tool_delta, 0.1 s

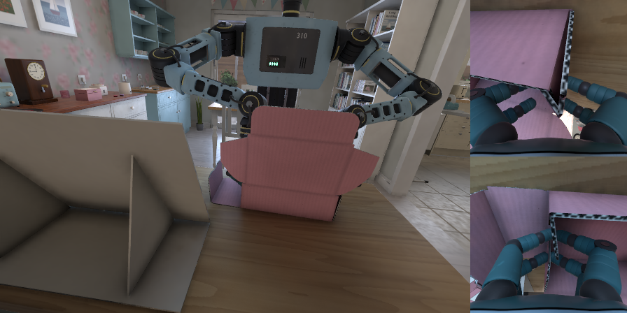R 45 299 513, -3 98 -21, 99 1 -12, 0, tips 18 3 124, 19 15 119, -19 7 117, -19 -7 116. L 241 282 464, -35 78 -51, 93 23 -29, 37, tips 19 26 110, 19 -27 111, -19 -26 110, -19 26 110. Base. Camera 323, 2 38 92, 100 -5 0

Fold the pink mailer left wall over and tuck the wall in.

R500500501500500500500t500518485i500485493m500491494r500509495 L500500502499499501496t500499499i500503498m500500500r500499499 B500500500
